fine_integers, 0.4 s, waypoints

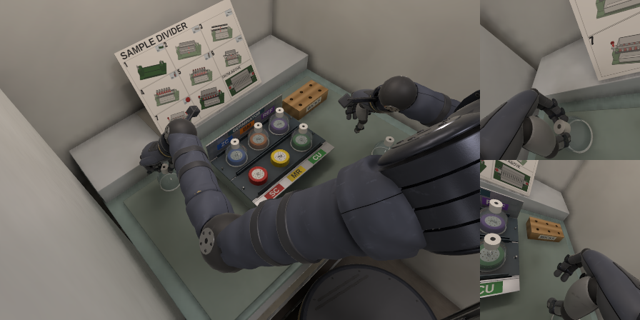R 432 -89 170, 1 0 -100, 91 -42 1, 36, tips 15 21 124, 24 72 125, 6 72 125, -10 40 66, -22 39 59. L 614 433 107, 0 0 -100, -74 -67 0, 16, tips 15 -30 124, 24 -60 126, 7 -62 125, -9 -40 58, -21 -40 53. Base. Camera 18 456 836, 55 -24 -80, -48 -88 -6
43203,-8897,16984,26396,16962,178,3556,1476,2140,12433,2377,7204,12542,579,7187,12550,-983,4015,6593,-2161,3852,5925,61445,43347,10661,-28695,12667,13,1625,1477,-2997,12394,2370,-6039,12574,667,-6206,12500,-936,-3984,5813,-2110,-3974,5323,0,0,0

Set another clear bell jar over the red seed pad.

39987,-14611,14243,28695,12642,123,3579,1489,2142,12435,2374,7211,12540,577,7194,12546,-987,4024,6549,-2139,3854,5927,54893,38780,15103,-28705,12672,17,160,1665,-4393,11971,2216,-5246,12330,634,-5507,12211,-1041,-4090,5705,-2107,-4070,5196,-1,0,-2
